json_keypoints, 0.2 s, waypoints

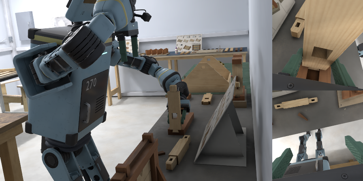R 329 -161 440, 0 0 -100, 0 -100 0, 110. L 399 195 69, -2 -84 -55, -100 2 0, 55. Base. Camera 731 -1230 561, -34 92 -22, 94 32 -9
{"right": {"points": [328.0, -161.4, 560.0, 328.5, -95.8, 440.3, 328.6, -225.8, 439.7]}, "left": {"points": [401.2, 295.4, 135.1, 361.2, 195.8, 69.6, 436.5, 194.2, 69.3]}, "base": [0.0, 0.0, 0.000]}

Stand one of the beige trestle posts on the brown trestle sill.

{"right": {"points": [328.3, -160.4, 560.4, 328.3, -95.4, 440.4, 328.3, -225.4, 440.4]}, "left": {"points": [402.3, 326.1, 133.5, 368.5, 226.5, 67.6, 431.5, 225.3, 67.3]}, "base": [0.0, -0.2, 0.000]}
